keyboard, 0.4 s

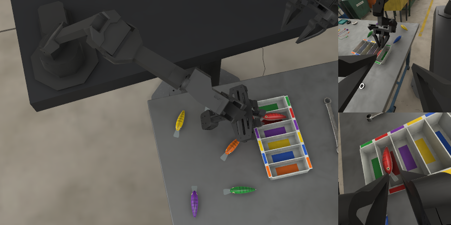R 184 1192 480, 57 81 11, 10 7 -99, 20. L 269 1056 670, -58 59 -56, -42 37 83, 66. Camera 1223, -5 92 39, 100 6 0

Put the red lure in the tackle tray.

R> a13 r24 s2
